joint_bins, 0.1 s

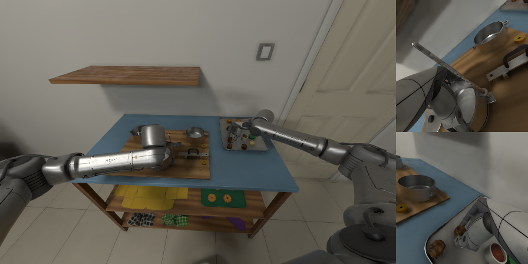R joints 36 69 -42 103 66 -46 42, 679 -359 28, -2 33 -94, 100 8 0, 12, tips 15 31 135, 16 69 135, 7 48 73, -11 45 64. L joints 68 38 -75 117 36 -93 85, 618 45 56, 1 13 -99, -100 8 0, 104, tips 8 14 131, 26 -112 135, 7 -109 136, -11 -107 132. Torso joints 641. Base. Head -14 38. Camera 139 -22 553, 76 -19 -62, -24 -97 0

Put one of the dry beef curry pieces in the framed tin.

128 128 128 128 128 128 128 0 128 128 128 128 128 128 128 128 128 128 128 128 128 128 128 128 128 128 128 232 131 141 128 129 115 126 128 118 129 126 124 127 128 128 128 128 128 128
